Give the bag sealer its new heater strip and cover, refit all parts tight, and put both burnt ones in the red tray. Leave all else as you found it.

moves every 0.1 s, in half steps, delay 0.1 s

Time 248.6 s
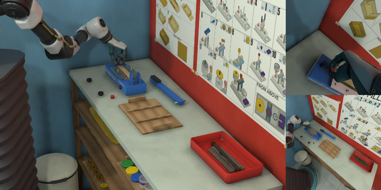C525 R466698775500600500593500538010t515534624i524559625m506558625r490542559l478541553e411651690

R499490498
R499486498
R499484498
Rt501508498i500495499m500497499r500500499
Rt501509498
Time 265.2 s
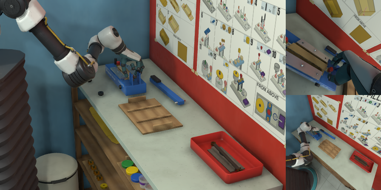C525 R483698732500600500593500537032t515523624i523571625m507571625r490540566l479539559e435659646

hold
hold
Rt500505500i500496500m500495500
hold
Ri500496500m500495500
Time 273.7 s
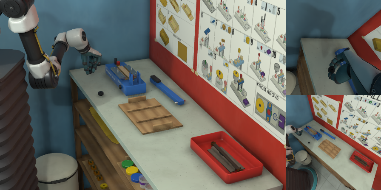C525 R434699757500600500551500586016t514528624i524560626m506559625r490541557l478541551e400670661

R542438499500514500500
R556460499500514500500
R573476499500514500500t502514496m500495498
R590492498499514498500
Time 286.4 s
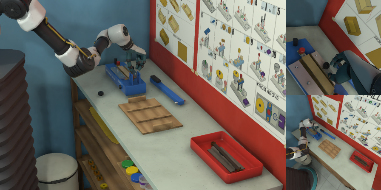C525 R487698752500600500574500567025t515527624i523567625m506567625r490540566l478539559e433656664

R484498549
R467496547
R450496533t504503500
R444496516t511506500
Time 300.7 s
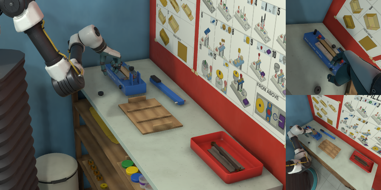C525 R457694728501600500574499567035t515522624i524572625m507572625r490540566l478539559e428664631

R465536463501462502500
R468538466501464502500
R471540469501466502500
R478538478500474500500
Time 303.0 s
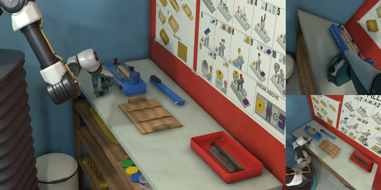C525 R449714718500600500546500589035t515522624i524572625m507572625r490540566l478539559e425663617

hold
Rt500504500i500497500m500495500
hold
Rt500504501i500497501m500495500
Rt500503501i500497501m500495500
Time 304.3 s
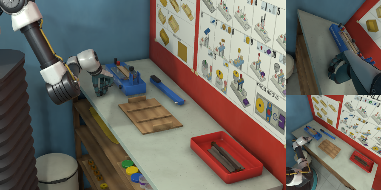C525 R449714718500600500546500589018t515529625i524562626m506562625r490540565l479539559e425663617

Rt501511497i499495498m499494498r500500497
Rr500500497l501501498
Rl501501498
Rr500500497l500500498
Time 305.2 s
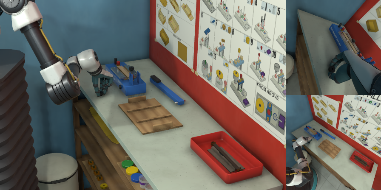C525 R449713718500600500546500589017t515530624i524562625m506562625r491540558l479540552e426662617

R500438506500506500500r499501499l500501499
R504430513500510500500
R508422518500514500500
R511424528500516500500t500511498r500502499
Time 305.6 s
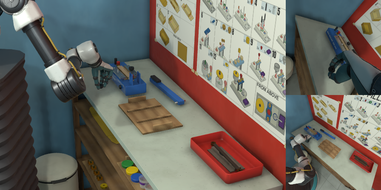C525 R449701720500600501550500587017t515530624i524562625m506562625r490541557l478542551e432659619

R516436537499518498500
R522456550500518500500
R531476562498518501500
R537490576500518500500
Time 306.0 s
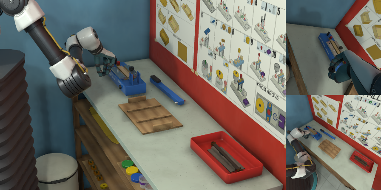C525 R453691727500600501560500580017t515529625i524562625m506562626r490543556l478542551e433661630

R546496590499520498500
R547498594499522498500
R545496588499522498500t501513496i499494499m500493497
R534502567501516497500t501515495i499494498m500492496
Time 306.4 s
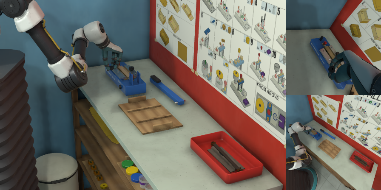C525 R462691743500600500570500572017t515530625i524562625m506562626r490543556l478542551e426664652

R522514541502512499500i499493498
R508518518m500492497
R501512504
hold
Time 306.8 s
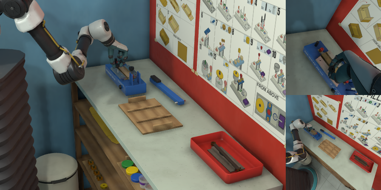C525 R466693751499600500574500567016t515530624i524562625m506562625r490543556l478542551e424663659

hold
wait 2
R497496499
hold
R499494496
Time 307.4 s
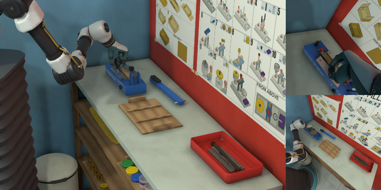C525 R466694750500600500574500567016t515530624i524562625m506562625r490543556l478542551e424663659

hold
hold
hold
R498500501499500498500
R500502500499500496500
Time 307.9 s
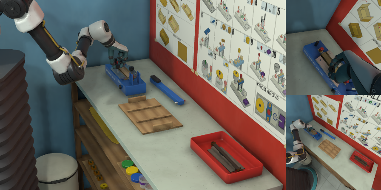C525 R466693750500600500574500567016t515530624i524562625m506562625r490543556l478542551e424663658

R500504500
R500506500
R498508501499500498500
R497508499
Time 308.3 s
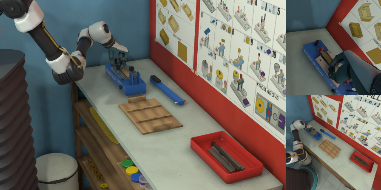C525 R466695750501600500574499567016t515530624i524562625m506562625r490543556l478542551e423664659

R497508499
R499508498
hold
R497500499
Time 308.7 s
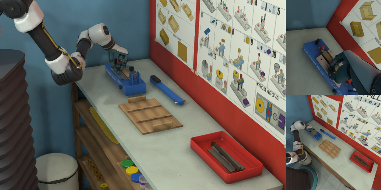C525 R466697750502600499574499567017t515530624i524562625m506562625r490543556l478542551e422664659

R497496499500500500500
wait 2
Rt500507498i499497499m500495498
Rt500501500i500499500m500499500
Rt500498500i500502500m500502500
Rt500496500i500504500m500504500
Rt500492500i500509500m500509500r500499502l500499501
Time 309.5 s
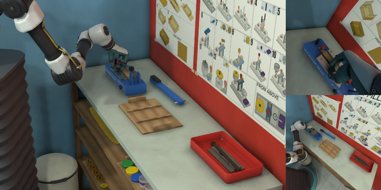C525 R466697750502600499574499567022t515527625i524564626m506564626r490543556l478542551e422664659

Rt500494500m500508500r500500504l500499504
Rt500497500m500504500r500499503l500499503
Ri500501500r500498506l501499505
Rr500498505
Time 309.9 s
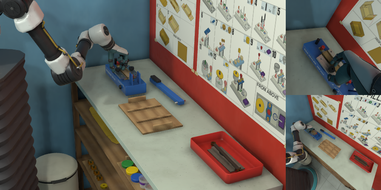C525 R466697750502600499574499567034t515522625i524572626m506571626r490541561l478540555e422664659

Rr500499505l501499504
Rr500500502l500500502
Rr500500502
Rr500500501l500500501
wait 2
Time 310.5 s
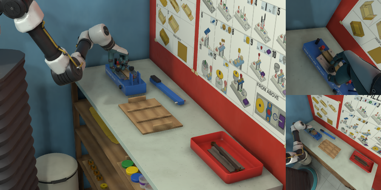C525 R466697750502600499574499567034t515522625i524571626m506571626r490540566l479539560e422664659

R507496489501500502500t501506499i500496499m500497499
R515496481t502521495i499489498m500490497r500500498l500500498
R523496474501500502500t501507499i499496499m500496499r500500499l500500499
R520498477501500502500t502519494i499490498m500490497r500500498l500500498
R513496500t501510497i499493498m500494498r500500497l501501497
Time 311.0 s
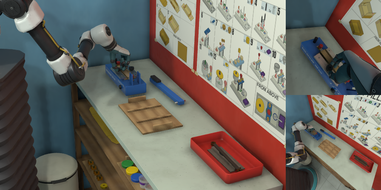C525 R470697747501600499574500567015t516534622i523565624m506565624r490540565l478539558e427663654

R502496525t499491503i501503502m500504502r500500501l501500501
R481496544i501508502l500500502
R465498547t499485504
R450500535t504490502r500500501l500500501
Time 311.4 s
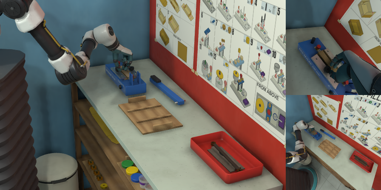C525 R470697751501600499574500567021t508530624i524566625m506566625r490540565l479539559e424662661

R448498521503500501500t511496501
R465498497t510503500
R488498470t502504499
R514498453
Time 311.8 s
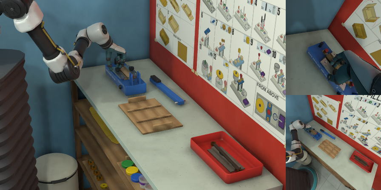C525 R462697754500600500574500567029t517523625i524567625m506567626r490540566l479539559e419665661

R532496450t498503499
R541498459t499502500m500494498
R541498478t499501500m500494498
R527498506i499494499m500498499
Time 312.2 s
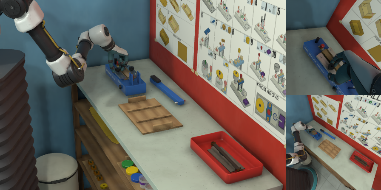C525 R468697746500600500574500567027t515527624i524570626m506567625r490540566l479539559e427663653

R510496530m500501500
R483496545i500499500
R465496547
R452496534i500501500
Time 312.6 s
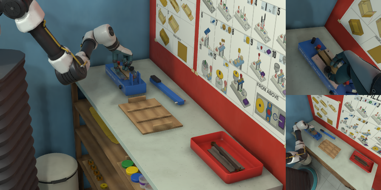C525 R470697751500600500574500567027t510524624i524566625m506567625r490540566l479539559e424663661

R452496520t508505500
R468498492t507507499
R488498468t502502500
R512498452t499500500
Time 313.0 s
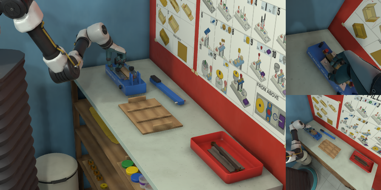C525 R462697753500600500574500567025t516527624i524567625m506567625r490540566l479539559e419665660

R530496450m500499500
R541498459m499494499
R543498478i499497500m499493499
R530498507i499494499m500498499
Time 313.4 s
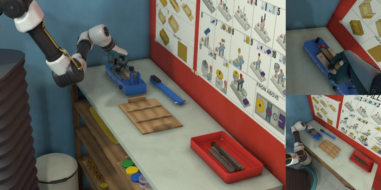C525 R468697746500600500574500567027t515527624i524571626m506567625r490540566l479539559e427663653

R512496532
R486496547m500501500
R467496548
R452496534i500501500
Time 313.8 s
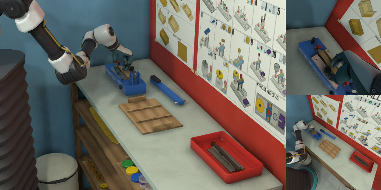C525 R470698751500600500574500567027t510524624i524566625m506566625r490540566l479539559e424662661

R449496519t509505500
R463496491t509509499
R483498466t503503500
R509498451t500501500
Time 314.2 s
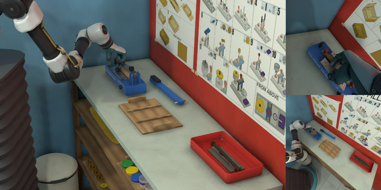C525 R462697753500600500574500567024t516527624i524567625m506567625r490540566l479539559e419665660

R529498448
R545500458t499499500m499493498
R545500477i499497500m499492498
R532498508i498493499m500498499
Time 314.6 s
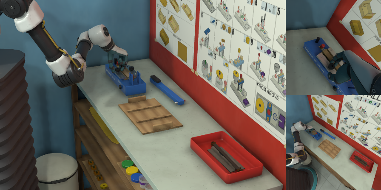C525 R468698746500600500574500567027t516527624i525571626m506567625r490540566l479539559e427663653

R514494536t499500500m500500501
R487496550i500499500m500501501
R467496548
R452496534i500501500
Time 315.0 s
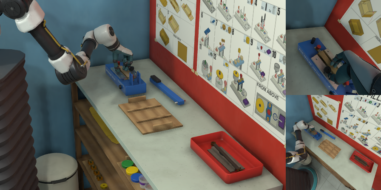C525 R470698751500600500574500567028t509524624i523566625m506567626r490540566l479539559e424662661

R447496517t510506500
R461496490t510510500
R480498464t503504500
R509498449t499500500
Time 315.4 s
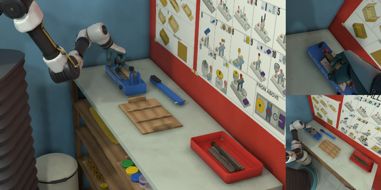C525 R462698753500600500574500567024t516528624i523567625m506567626r490540566l479539559e419665660

R529498448
R545500458m499492498
R548500478i499496500m500491497
R534498508i499492499m500497499
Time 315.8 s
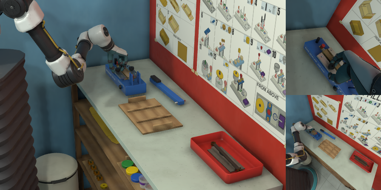C525 R468698746500600500574500567027t515527624i524572626m506567626r490540566l479539559e427663653

R516496535i500497500m500501500
R487496550
R468496550i500501500
R450496535
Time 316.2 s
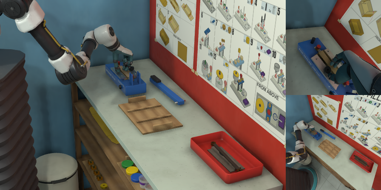C525 R470698751500600499574500567027t509524624i524566626m506567625r490540566l479539559e424662661

R446496515t511505500
R458496488t512510500
R480498464t504504500
R507498449t500501500
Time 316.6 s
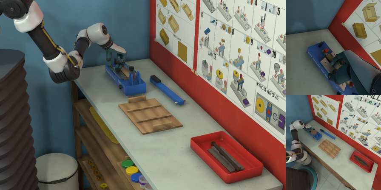C525 R462698753500600500574500567024t517528624i524567625m506567625r490540566l479539559e419665660

R529498448t498499500
R545500458m499492498
R548500478m499490498
R534498508i498492499m500496499
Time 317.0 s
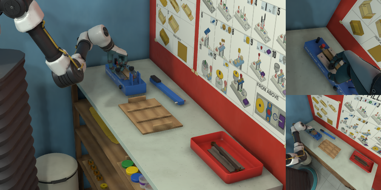C525 R468698746500600500574500567027t516527624i525572626m506567625r490540566l479539559e426663653

R516496535m500501500
R489496550i500499500
R468496550i500501500
R452496534
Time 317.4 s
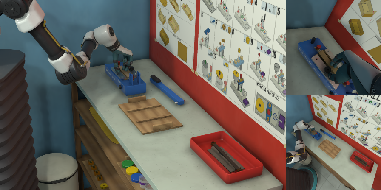C525 R470698751500600499574500567028t509524624i523566625m506567625r490540566l479539559e424662661

R445496518t510506500
R460496488t510510499
R479498463t503504499
R508498447t499500500
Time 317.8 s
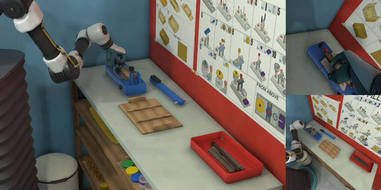C525 R462698753500600500574500567024t517528624i523567625m506567625r490540566l479539559e419665660

R529498448m500498500
R546500460m499491498
R547500476i499496499m499490497
R532498490i498492499m500496499
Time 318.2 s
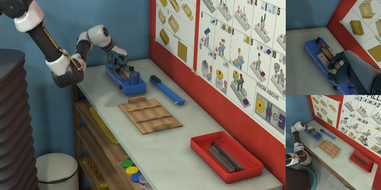C525 R468698746500600500574500567027t515527624i524572626m506567625r490540566l479539559e427663653

Rm500501500
Ri500499500
hold
Ri501501500
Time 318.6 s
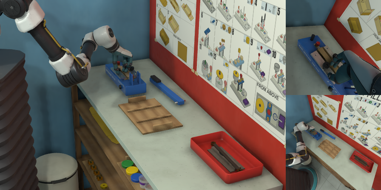C525 R471698745500600500574500567024t515527624i523566625m506567625r490540566l479539559e428662653

hold
R501496502
R502498518
R501498535
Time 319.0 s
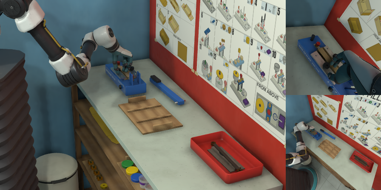C525 R471698746500600500574500567025t515527624i524567625m506567625r490540566l479539559e428662654

R484498549
R469496548
R452496534m500502501
R447496517t510505500
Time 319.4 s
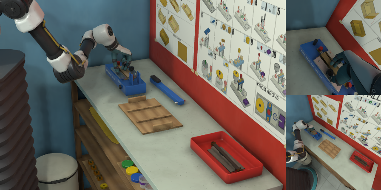C525 R467698753500600500574501567033t507519625i524567625m506567625r490540566l479539559e422663663

R459496490t512510499
R480498464t504505499
R509498449t500501500
R529498446t498499501
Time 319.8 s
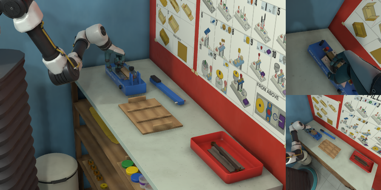C525 R462698751500600501574499567027t517528624i524567625m507574627r490540566l479539559e420665658

R543500459m499492498
R548500478t499499500i498496499m499491497
R535498510i497492499m500497500
R516496537m500500501
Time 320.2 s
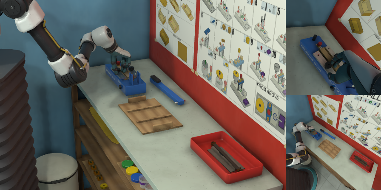C525 R471698746500600500574500567024t515527624i523567625m506566625r490540566l479539559e427662654

R487496550i500499500m500501501
R467496548i501501500m500501500
R452496534
R447496517t510505500
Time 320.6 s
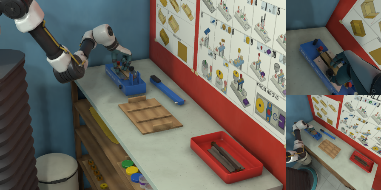C525 R467698753500600500574501567032t508519625i524567625m506567625r490540566l479539559e422663662

R459496490t510510500
R479498463t503504500
R506498448t500501500
R529498446t498499500
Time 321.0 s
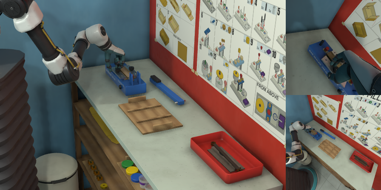C525 R462698751500600501574499567028t517528624i524567625m507574627r490540566l479539559e420665658

R546500460m499492498
R548500478m499490497
R535498510i498492499m500497499
R516496535i498495499
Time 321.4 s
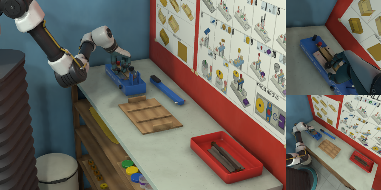C525 R471698746500600500574500567024t515527624i524567625m506565625r490540566l479539559e427663654

R487496550i499499500m500501501
R467496548i500501500
R450496535m500502501
R447496517t510505500m500501500
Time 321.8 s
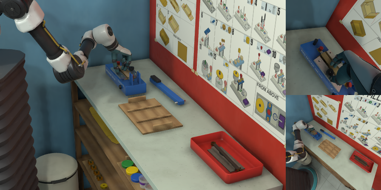C525 R467698753500600500574501567032t507519625i523566625m506566626r490540566l479539559e422663662

R461496490t511509499
R482500464t504504499
R509498449t500501500
R531498448t498499500
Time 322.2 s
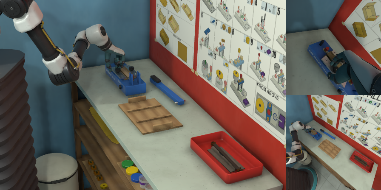C525 R462698751500600501574499567027t517528624i523567625m507574627r490540566l479539559e420665658

R546500460m499492498
R546500479m499491497
R532498508i499493499m500497499
R513496534i499496499m500501500
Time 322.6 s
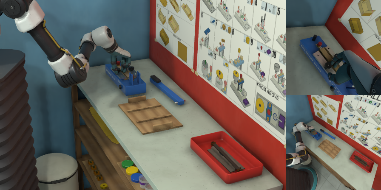C525 R471698746500600500574500567024t515527624i524567625m506565625r490540566l479539559e427663654

R486496549i500499500
R465496549i500501500
R452496534
R449496519t509505500
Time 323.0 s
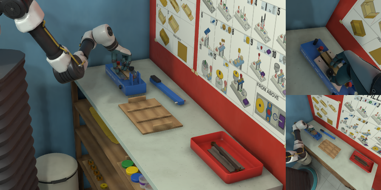C525 R467698753500600500574500567031t509520624i524566625m506567625r490540566l479539559e421663662

R463498491t509509500
R483500466t502503500
R509498449
R529496448t498499500
